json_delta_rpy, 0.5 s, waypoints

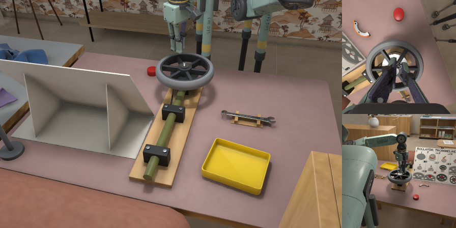R 517 -312 980, 0 0 -100, -64 77 0, 12. Base. Camera 1403 -389 1459, -75 4 -66, 7 100 -3

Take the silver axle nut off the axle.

{"arm": {"position": {"x": -89.6, "y": -29.5, "z": -47.2}, "rotation": {"roll": -0.2, "pitch": -0.1, "yaw": -56.4}, "grip": 0.00}, "base": {"forward": -0.1, "left": 0.0, "turn_left": 0.0}}
